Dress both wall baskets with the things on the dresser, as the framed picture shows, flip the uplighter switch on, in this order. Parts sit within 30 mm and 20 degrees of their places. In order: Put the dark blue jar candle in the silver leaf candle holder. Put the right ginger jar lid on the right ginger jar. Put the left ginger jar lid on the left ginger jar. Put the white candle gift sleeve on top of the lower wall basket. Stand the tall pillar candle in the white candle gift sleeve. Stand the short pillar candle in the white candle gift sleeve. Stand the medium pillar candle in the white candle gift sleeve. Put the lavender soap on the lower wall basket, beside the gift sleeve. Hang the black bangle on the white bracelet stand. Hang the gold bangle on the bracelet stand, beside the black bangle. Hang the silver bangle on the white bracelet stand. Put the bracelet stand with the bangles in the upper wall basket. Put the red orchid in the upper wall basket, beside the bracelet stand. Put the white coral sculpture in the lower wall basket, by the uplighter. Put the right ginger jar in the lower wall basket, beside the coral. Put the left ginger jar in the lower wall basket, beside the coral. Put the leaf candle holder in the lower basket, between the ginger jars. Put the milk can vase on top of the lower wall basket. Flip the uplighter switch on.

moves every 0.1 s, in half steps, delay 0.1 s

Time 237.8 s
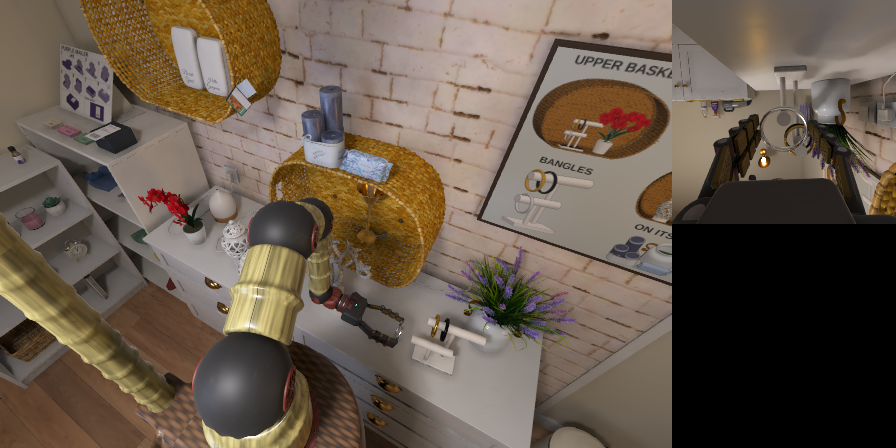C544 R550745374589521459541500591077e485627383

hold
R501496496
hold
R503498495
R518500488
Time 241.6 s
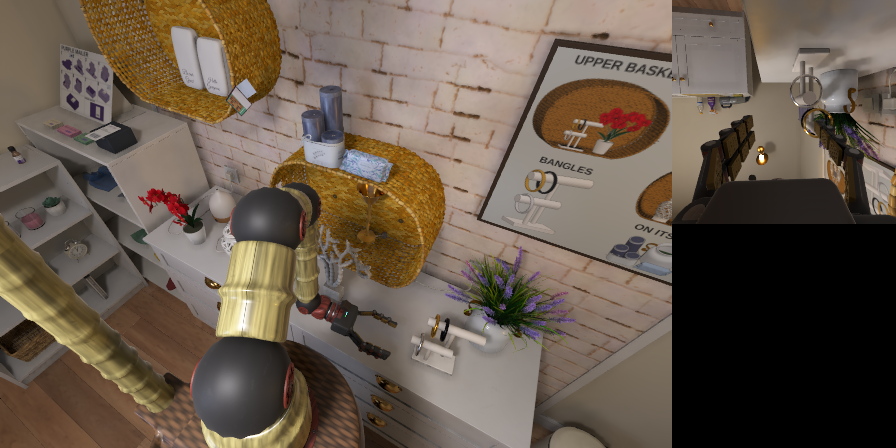C544 R541734359591521464537502593094e479614382

R484474427502508499500
R488480451
R495490474
hold
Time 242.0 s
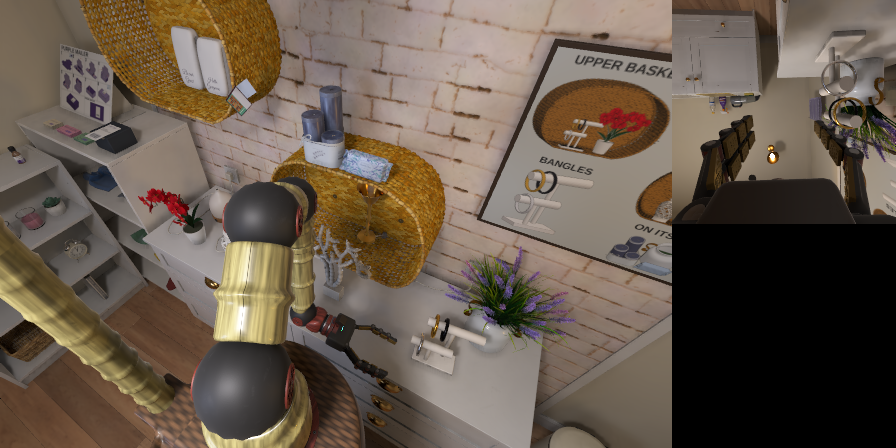C544 R537729345589521460541500591094e476609380

hold
hold
R501496496
R501496496500502500500
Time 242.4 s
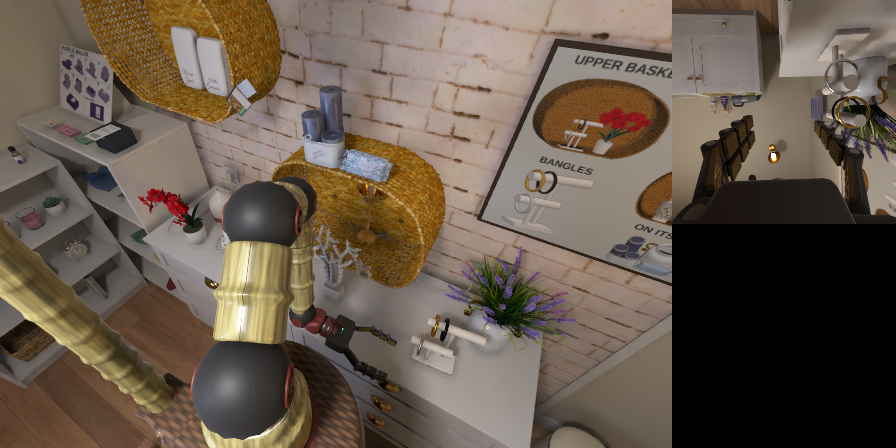C544 R537729344589521459541500591094e477609380

R502498494499502502500
R504502493500504506500
R506504487501508511500
R509504484500512516500
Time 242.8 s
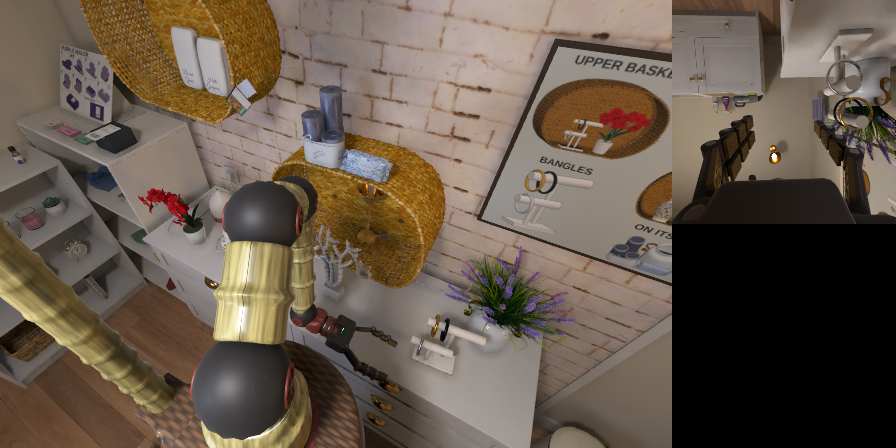C544 R537729343588522458543501590094e478609380

R509508482501514521500
R510510478503516526500
R511510476504516530500
R508510477505518535500e560444471
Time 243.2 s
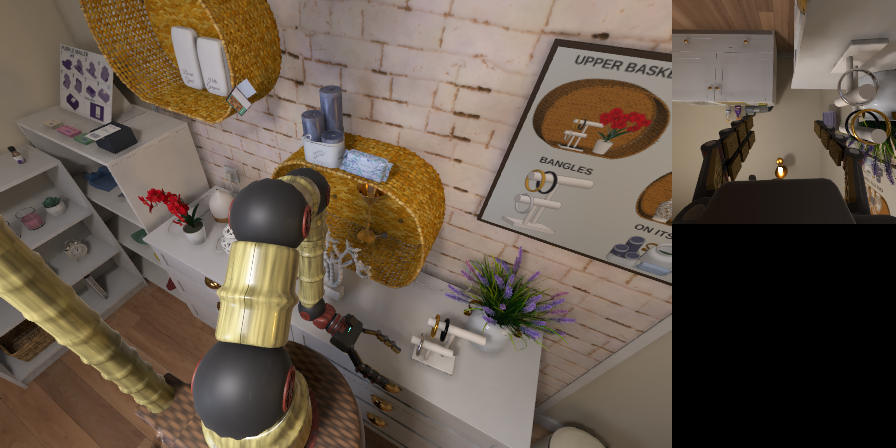C544 R539731340579534450551507586094e485602380

R506510479508518539500
R505510483514518541500
R504508485518518542500
R504504493522516543500e572430449
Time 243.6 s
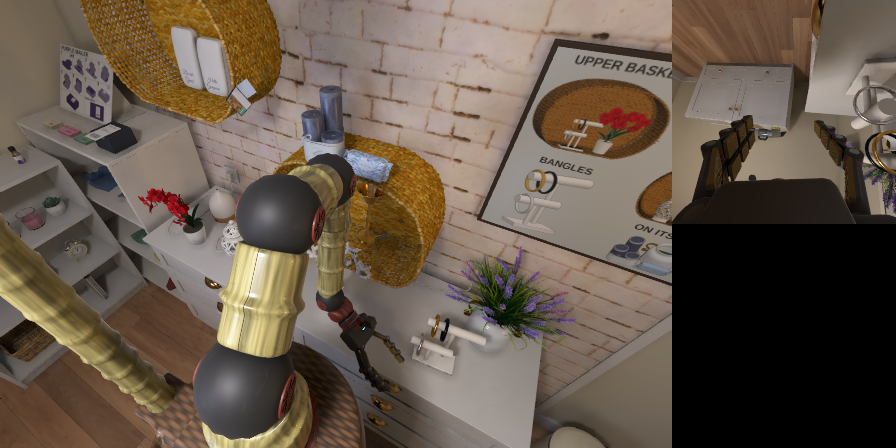C544 R540734336561556444558517580094e498590373

R504498499526514542500
R505492505531512539500
R508486510533510538500e563426428
R516476519539506533500
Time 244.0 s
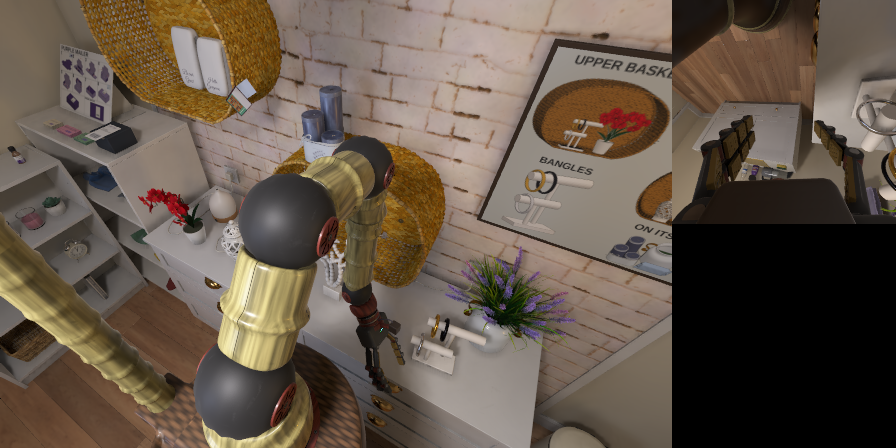C544 R541734336535580451560521577094e513574362

R522468525542504528500e548428416
R526460528544502522500e538432413
R533452530546500514500
R540444527545498508500
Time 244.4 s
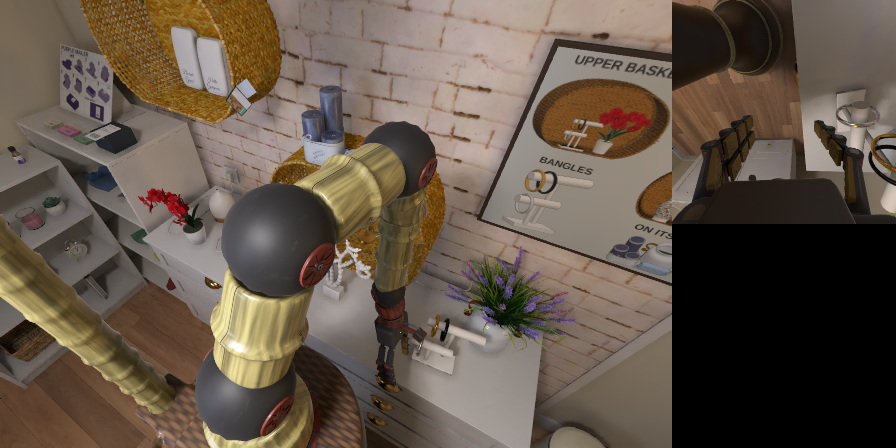C544 R545729342515596476559511580094e522559343

R543436524545498504500
R546432523542498499500
R549428517539498494500e498456429
R549428511536498489500e495460434
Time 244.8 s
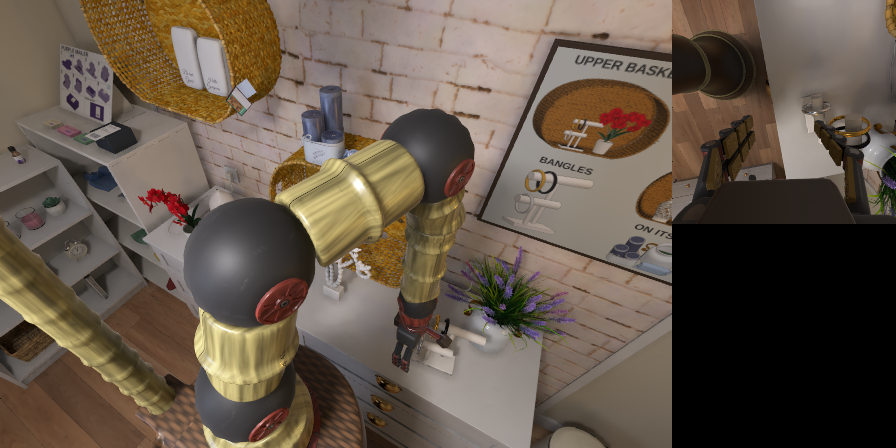C544 R555716347512599508558487580094e525546326

R548430507533498486500
R543434503529498485500
R539436500525498486500
R532444498520498487500
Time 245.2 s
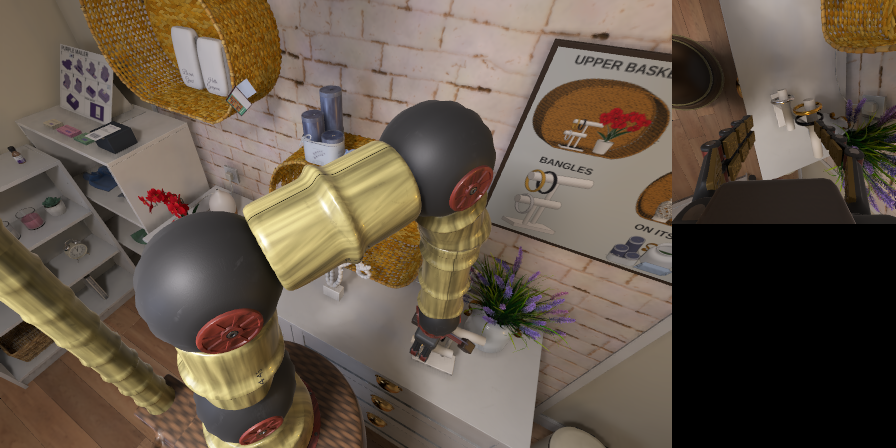C544 R565702350520593532554463575094e522538312

R528452497516498488500
R519462497511498490500
R514472495508500494500
R505484497505500495500
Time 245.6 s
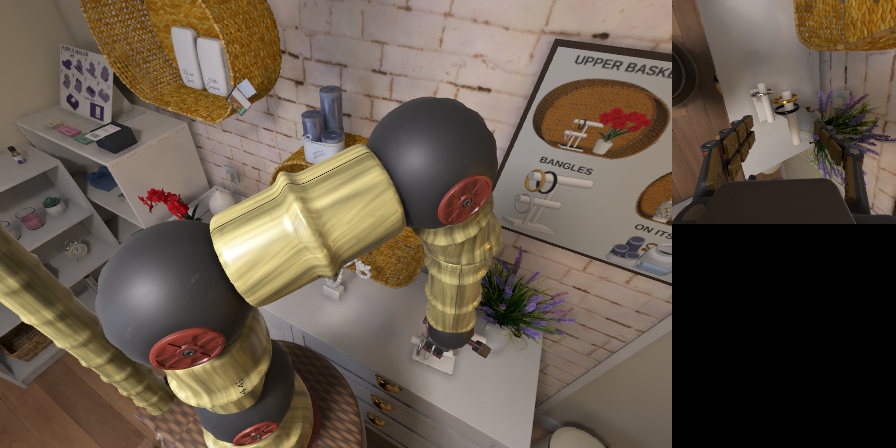C544 R571692349527586543550450571094e518534305

hold
hold
R498496499
hold
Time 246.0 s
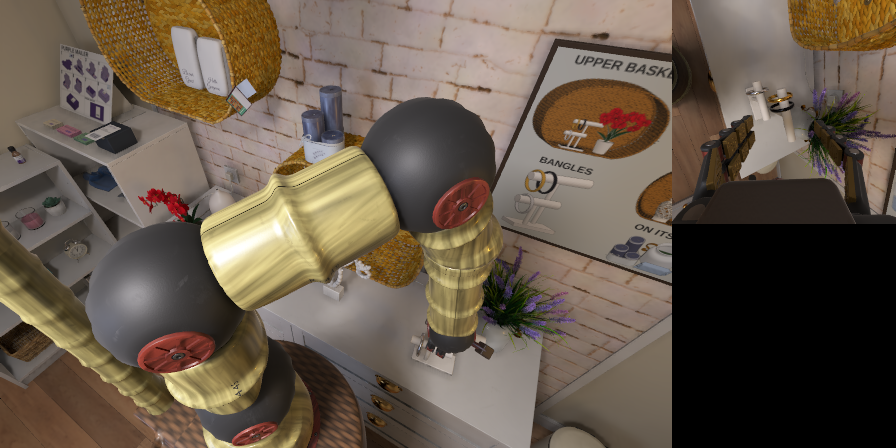C544 R572691349528585545549447569094e518534304

hold
hold
R494496498
hold
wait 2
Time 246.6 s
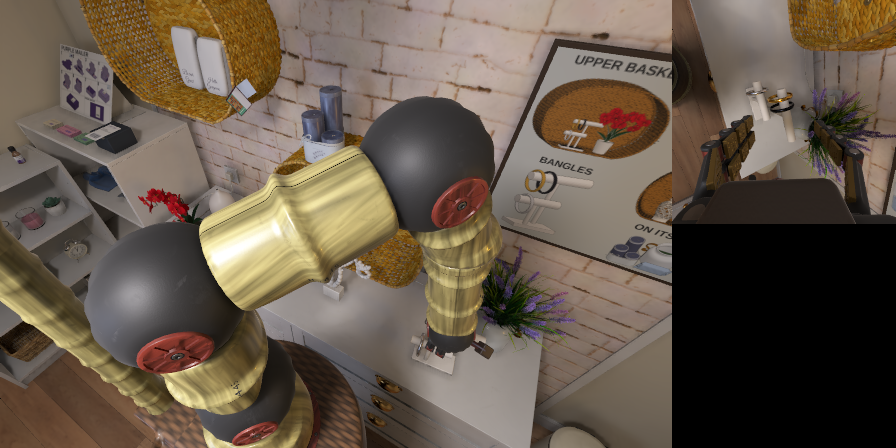C544 R572691349528585545549447569094e517534304

R493518494505502495460e514520504
R489540489511504489460
R480568480519504484460
R482580476523506477500
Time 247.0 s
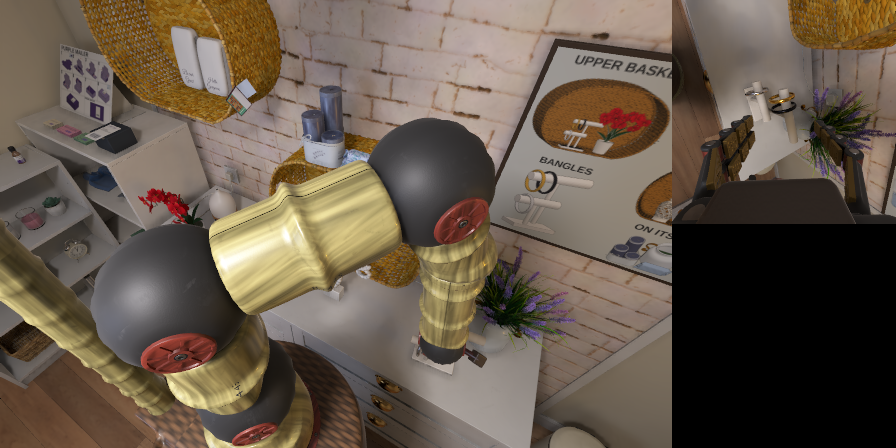C544 R571697348533581549547441566093e519538303

R483588473525506476460
R490582477525506476463
R496580482526506474500
R502580486526506474500
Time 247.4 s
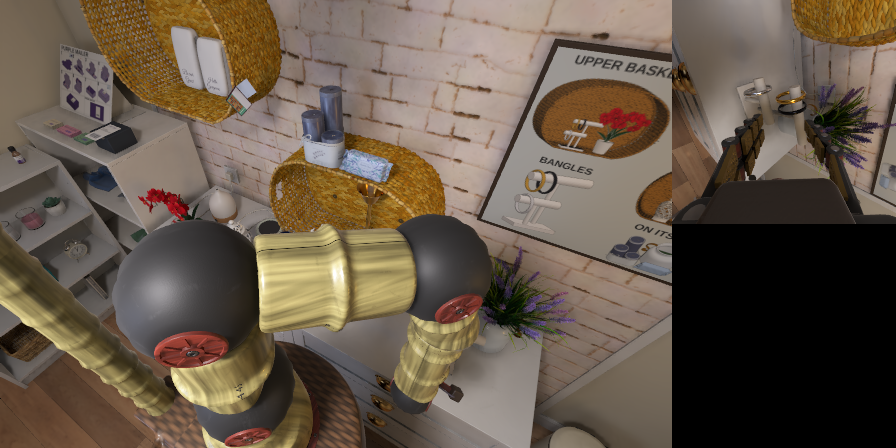C544 R569714343546565561538424552061e525562299

R505576489523504475500
R512568495523502477500
R515564498520502479500
R519560499520502480500
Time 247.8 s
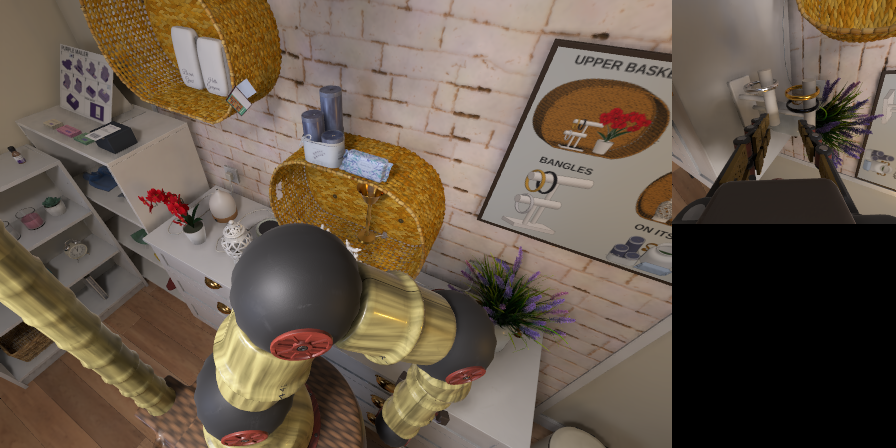C544 R571730342557545569525411537046e535591295

R522556504518500480500
R522550504517500482500
R519538505514500485500
R514524504509500490500
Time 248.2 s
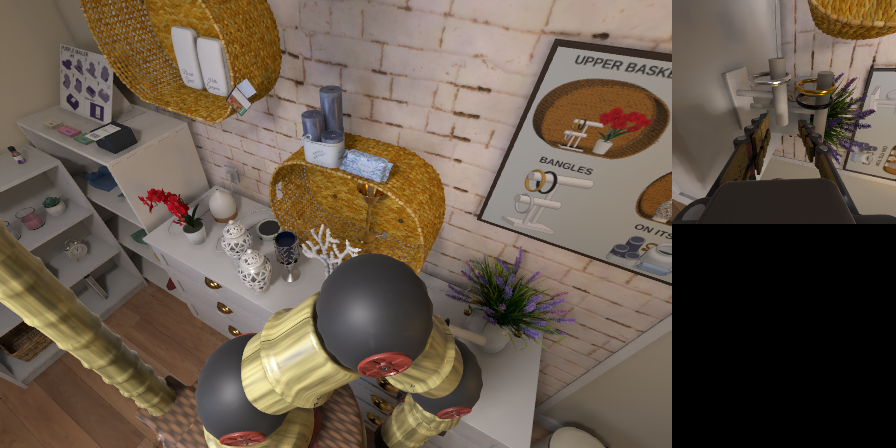C544 R576741343562527574513404525046e538615292

R506510502e531526506
hold
hold
hold
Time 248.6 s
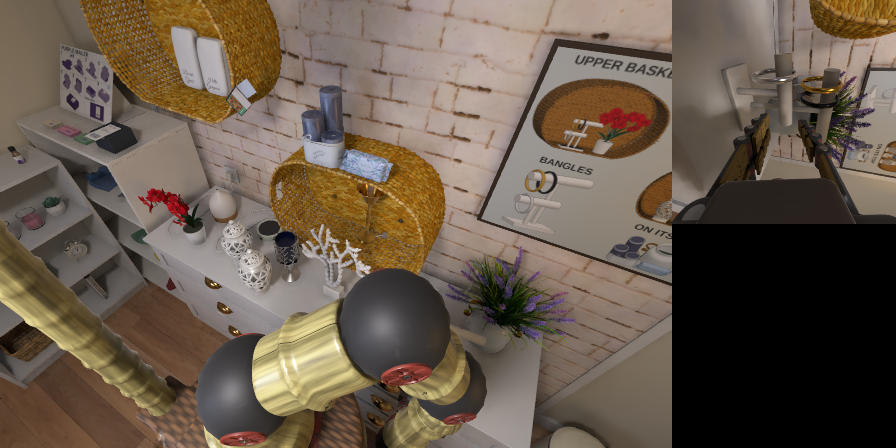C544 R578744343563524574510403522046e542623292

hold
R507500514
R513502528502502501500
R521504539
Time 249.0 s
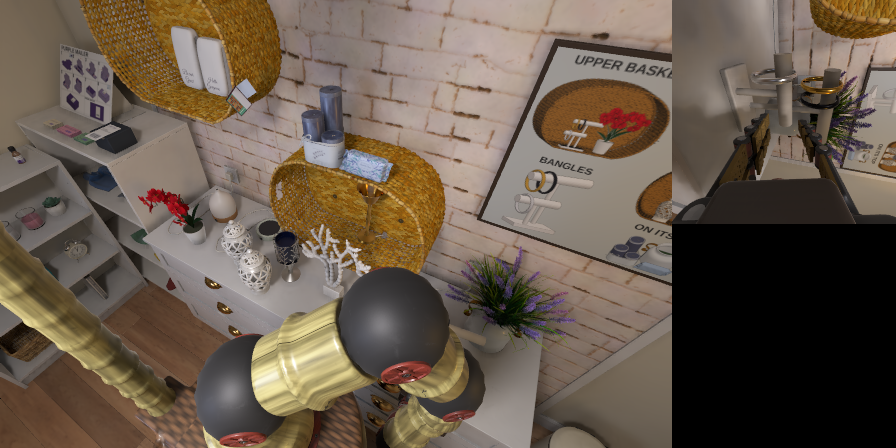C544 R579744345563524574510403522046e542623293

R521506539
R522504535
R521504529
R518502524
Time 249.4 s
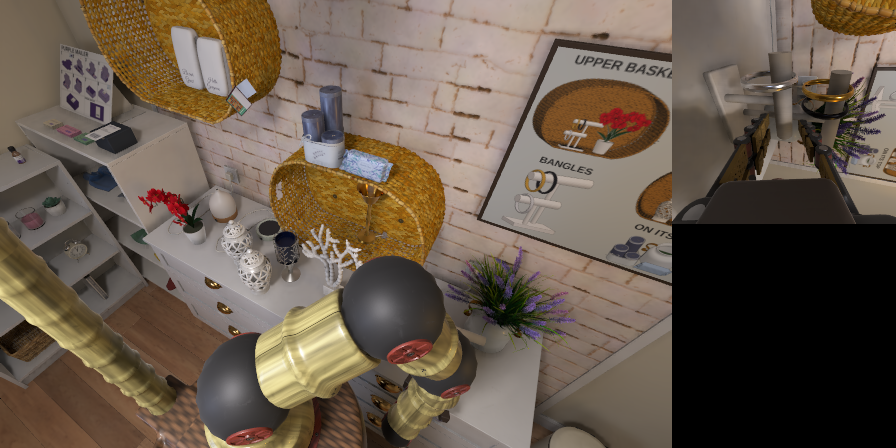C544 R584746353563523574510403522046e542625301

R513502520
R508500510e522502518
hold
hold
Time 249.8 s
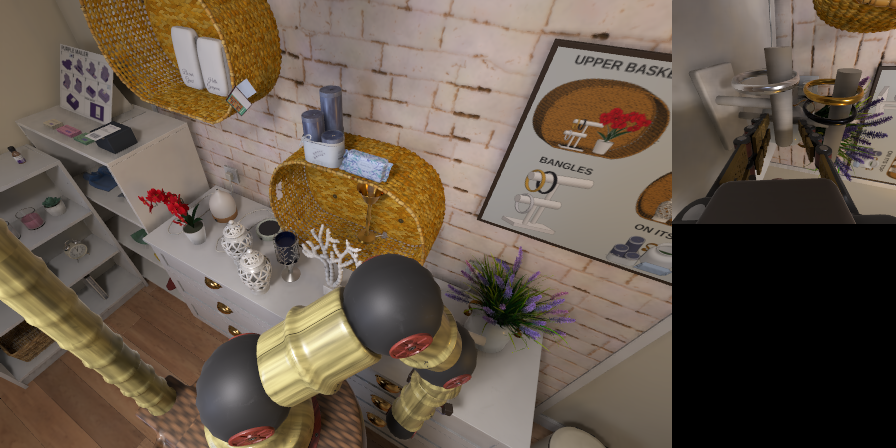C544 R587747356563523574511403522046e543626305

hold
R496496499501500498474
hold
R498496501500500500500
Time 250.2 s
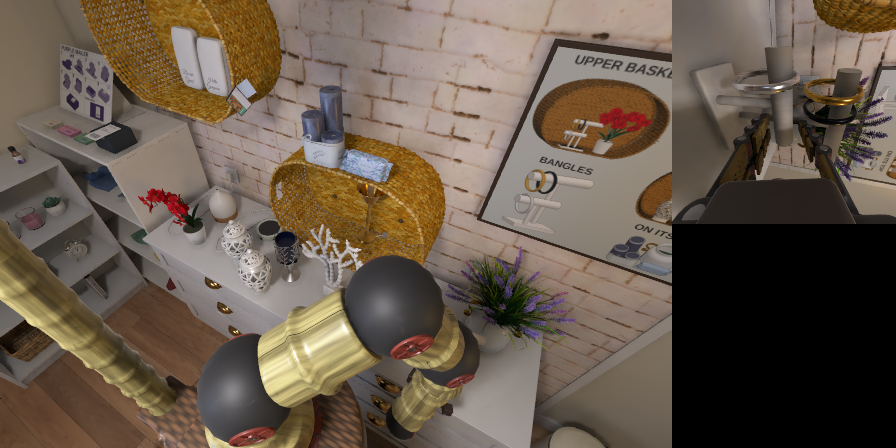C544 R586747356563523574510403522046e545626305

hold
R498496499
hold
hold
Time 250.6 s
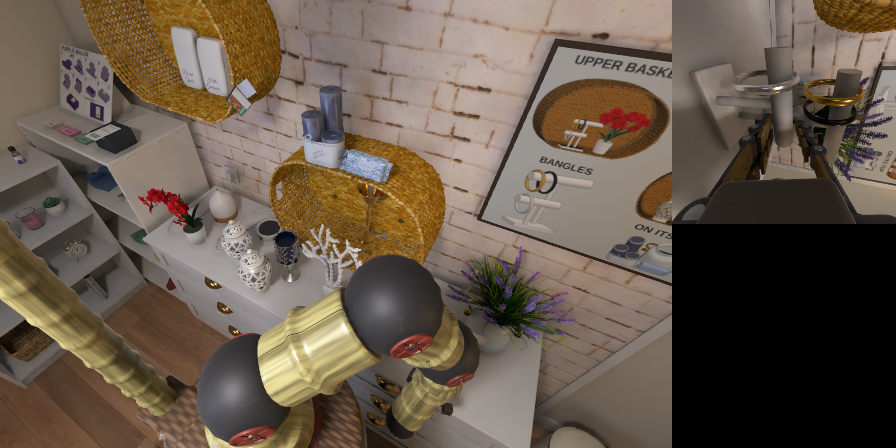C544 R587747357563523574510403522032e544626306

hold
hold
hold
R498496499500500500490
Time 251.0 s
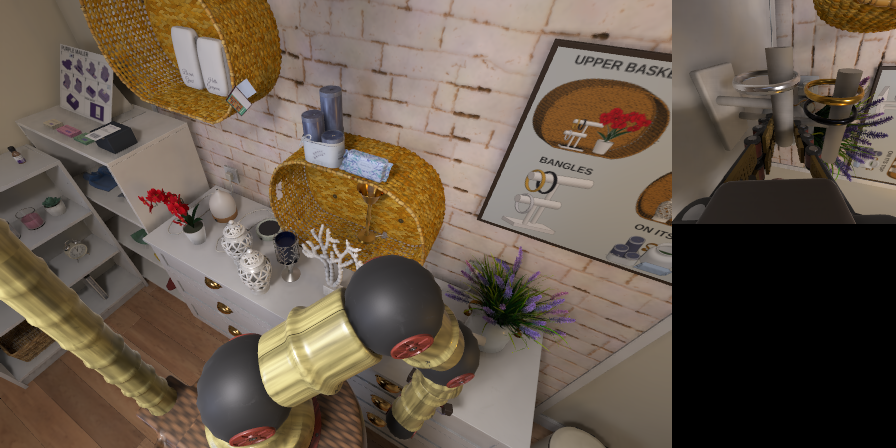C544 R586747356563523574511403522027e544626305

hold
hold
hold
hold
hold
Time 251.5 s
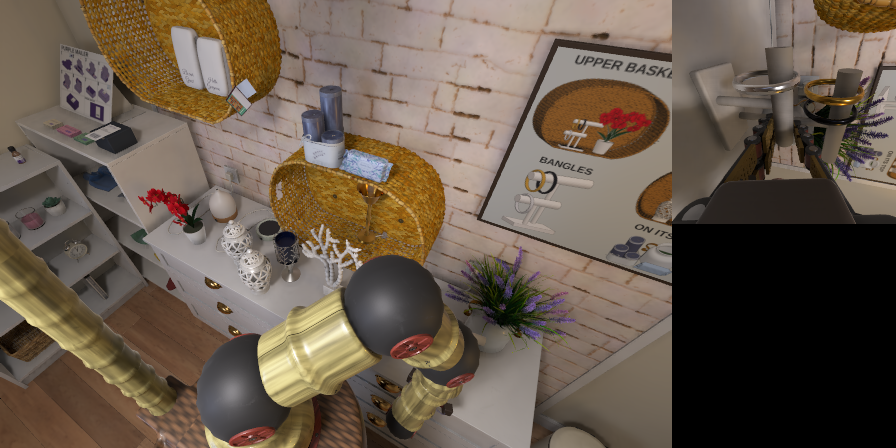C544 R587747357563523574511403522027e545626306

R497478497
R494460492
R487448478
R477450463
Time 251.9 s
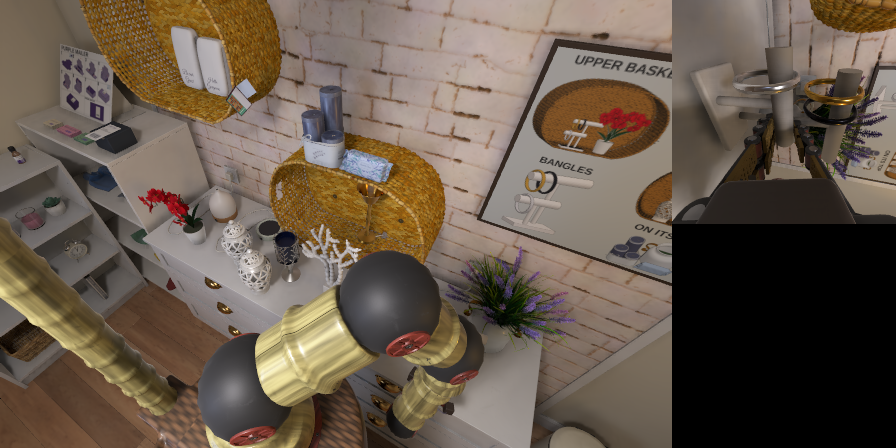C544 R586742356563524573511403523027e545622305

R473442455
R474434458
R479440470
R486454482
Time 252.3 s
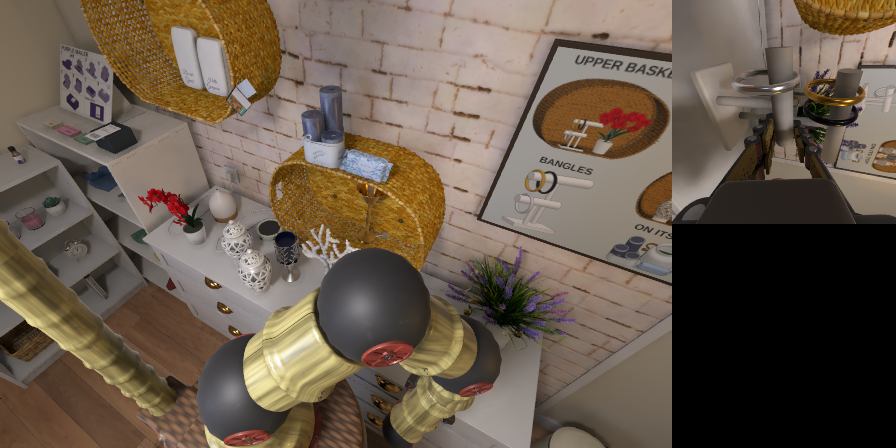C544 R581731347563524573511403523027e544611298

R494474492e520490495
Re523502500
hold
hold
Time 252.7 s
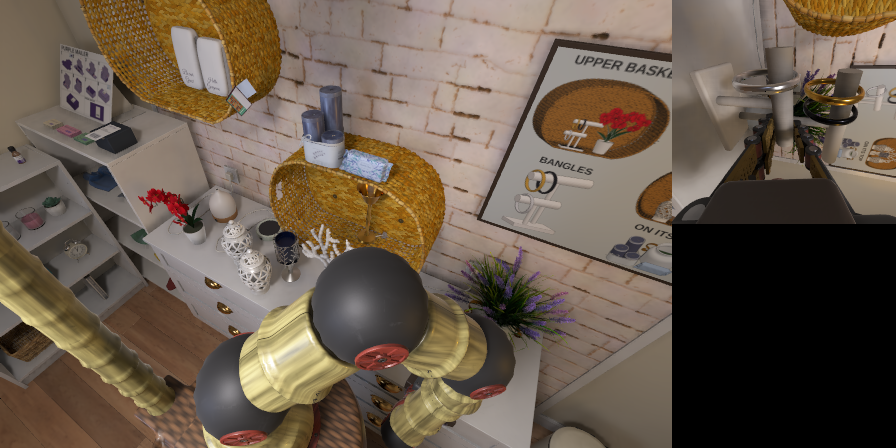C544 R580727346563524574511403522027e547606296

hold
B499503500
B498508500
B497515500
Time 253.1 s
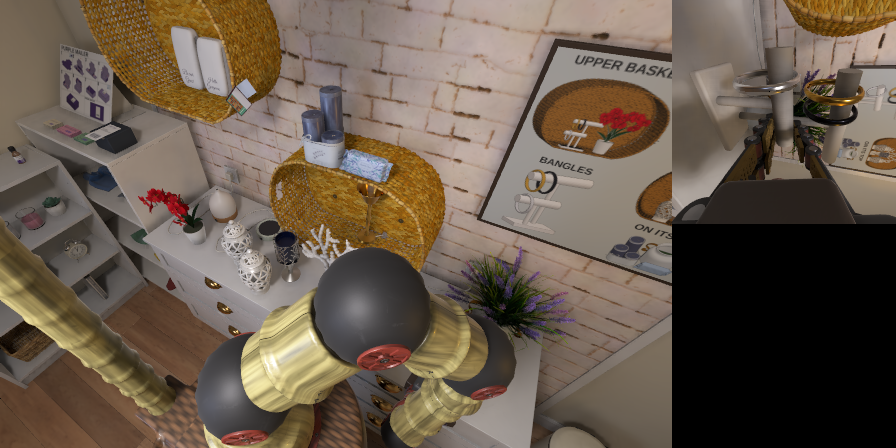C544 R580727346563524574511403522027e546607295

B496522500
B495528500
B494533500
B493539500
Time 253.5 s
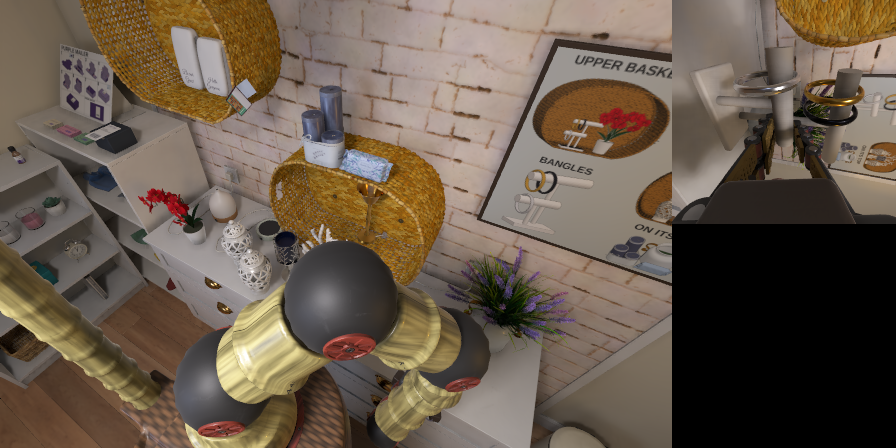C544 R570727349563524574511403522027e538606298

B492544500
B490548500
B489552499
B489557499
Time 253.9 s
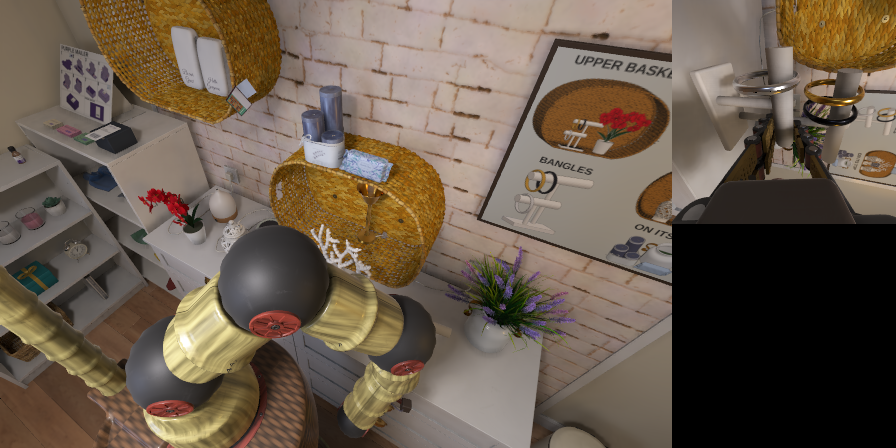C544 R552727354563524574511403522027e521607303

B489560500
B488562500
B488564500
B488565500
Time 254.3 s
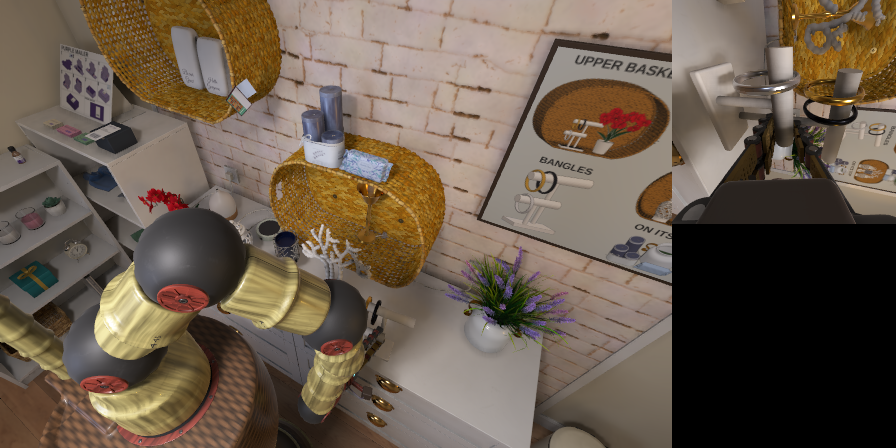C544 R528727362564524573511403522027e498607311

B487566500
B487566499
B487565499
B488563500
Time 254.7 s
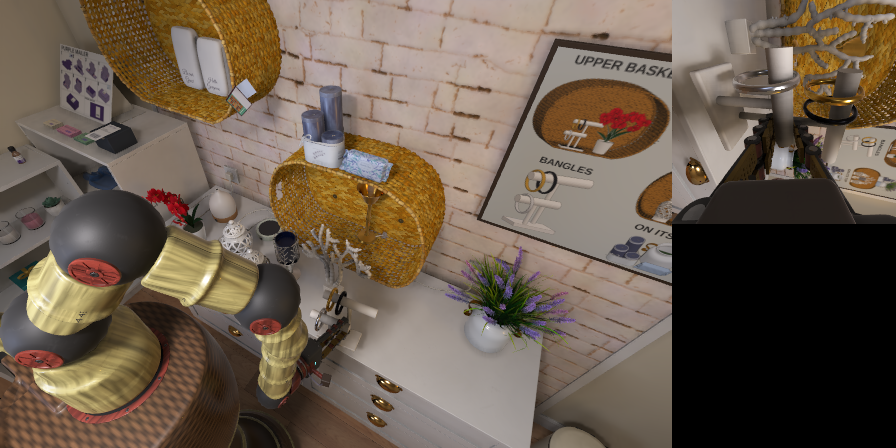C544 R502727369564524573511403522027e471607318

B488562500
B489560500
B489556500
B490552500
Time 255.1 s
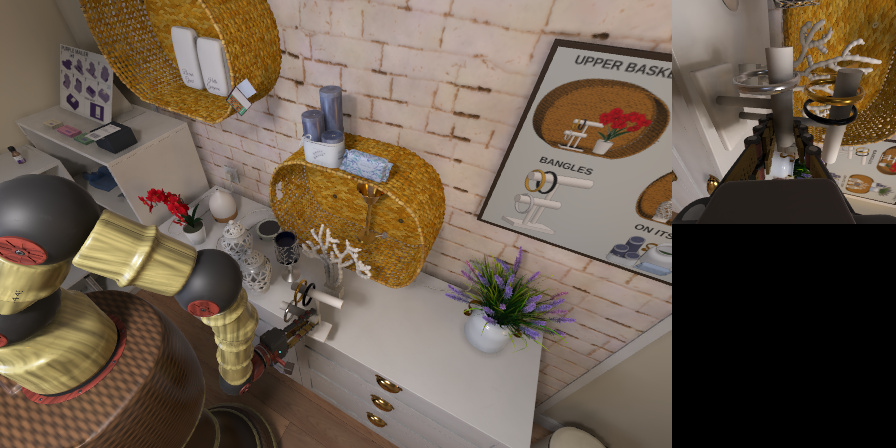C544 R477727377564524573511403522027e446607326

B490548500
B491544500
B493538500
B494533499
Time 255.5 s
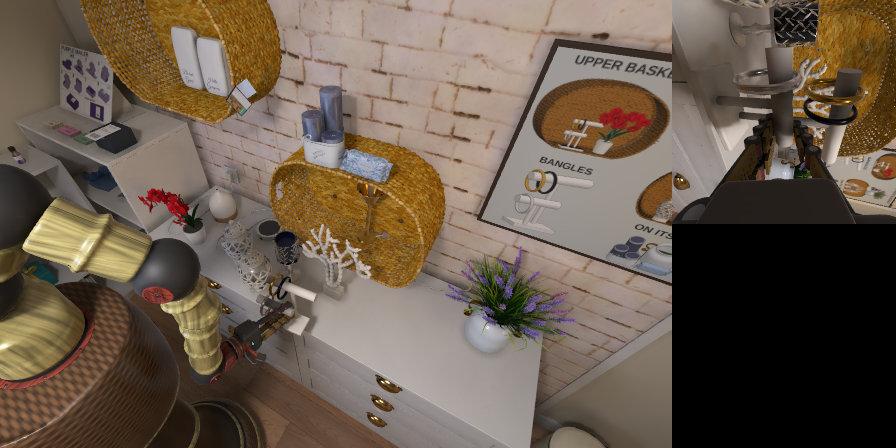C544 R458727383564524573511403522027e426607332

R500496500 B495527499
B496521500
B497515500
B498508500
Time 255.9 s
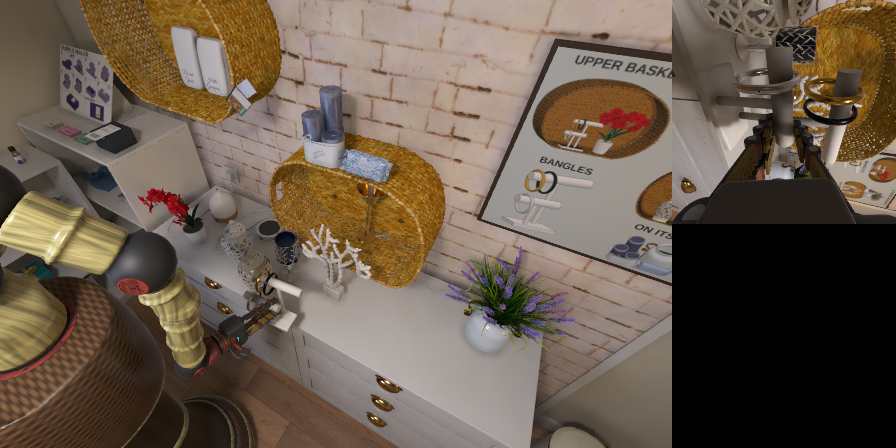C544 R448727386564524573511403522027e415606336

hold
hold
hold
hold
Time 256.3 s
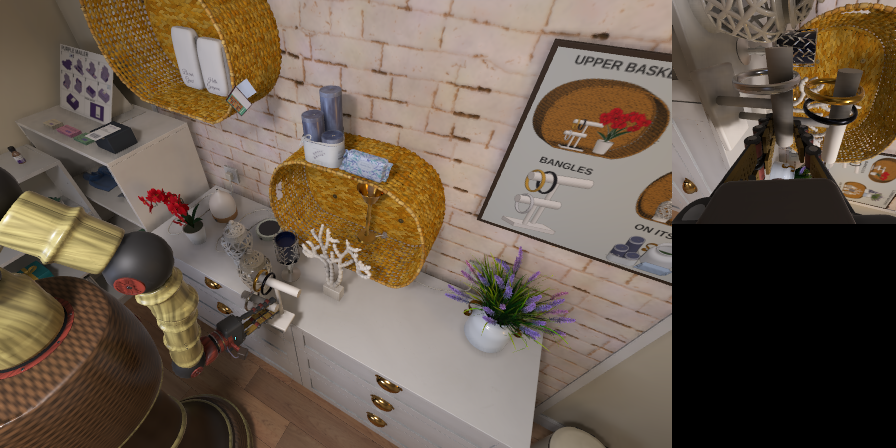C544 R447727386564524573511403522027e413606337

hold
hold
hold
hold
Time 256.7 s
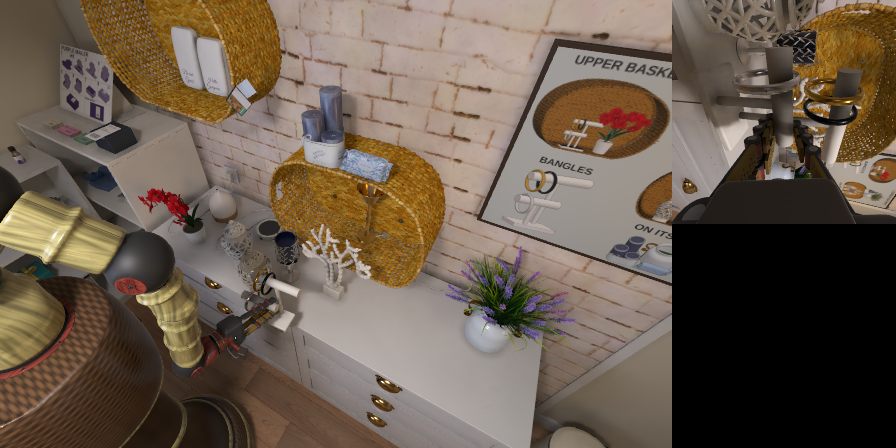C544 R447727387564524573511403522027e413606337

hold
R492476506
R483452516
R474426528500498500500
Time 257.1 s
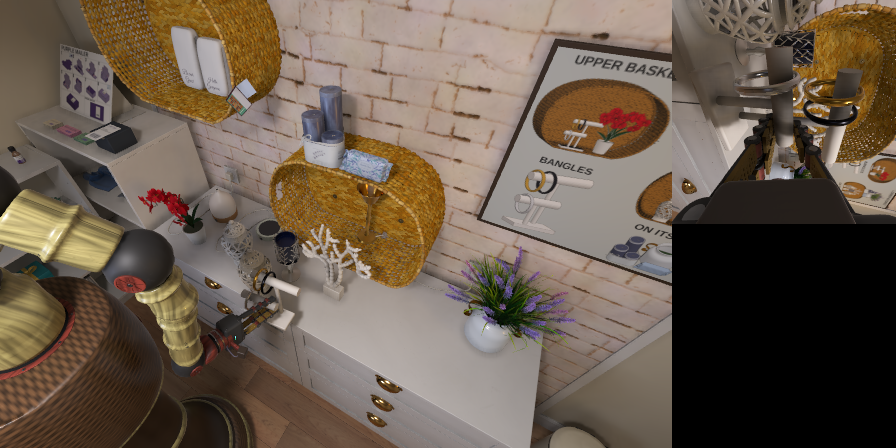C544 R446725387564524573511403522027e413605337

R465412536502494499500
R461402543502492499500
R458402547502492499500
R457402551502490499500
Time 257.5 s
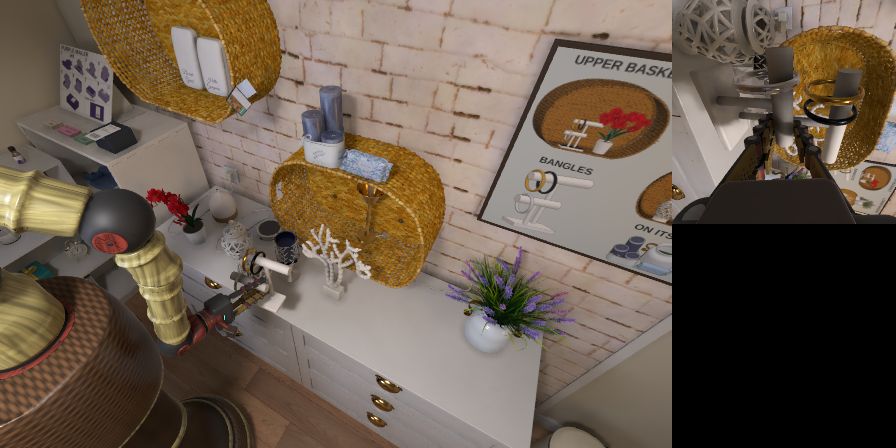C544 R439707395561525575511403523027e408589344

R454406556502488499500
R449410559502486499500
R445416560504488499500
R442420563504498499500
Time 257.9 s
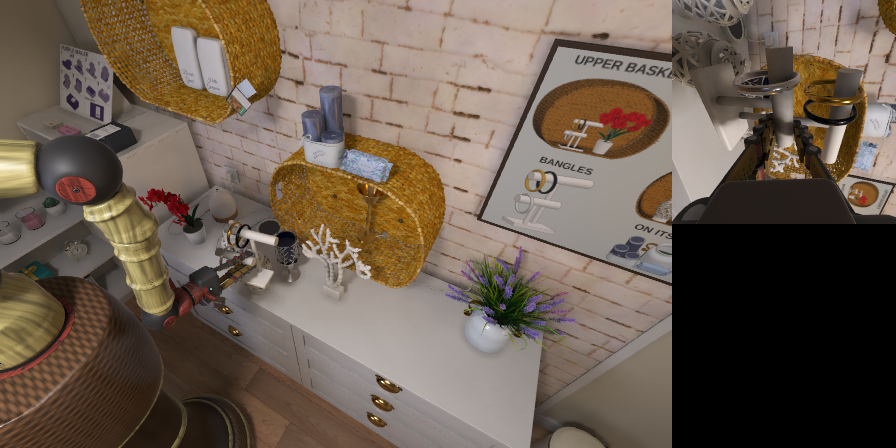C544 R430689407555525580509403524027e399569353

R442422567502506499500
R436426570502506499500
R434430569502504499500
R434432569502500501500
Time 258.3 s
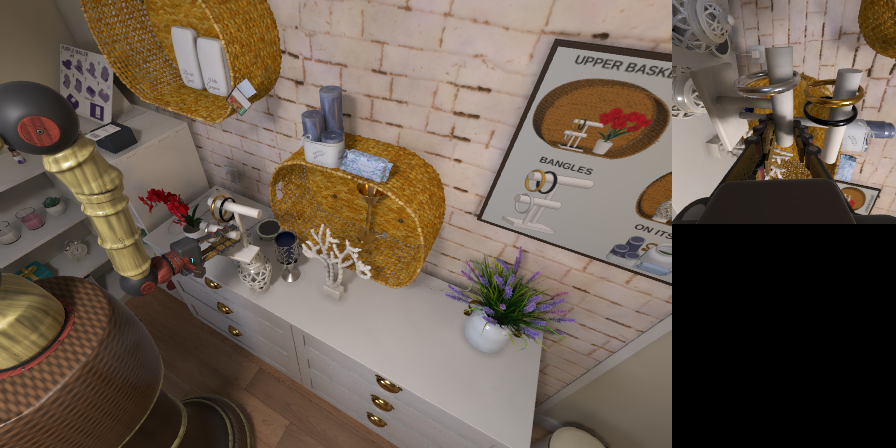C544 R418674421558524578509403523027e381554366

R436434570
R438434570502496501500
R438436570502496499500
R438434570
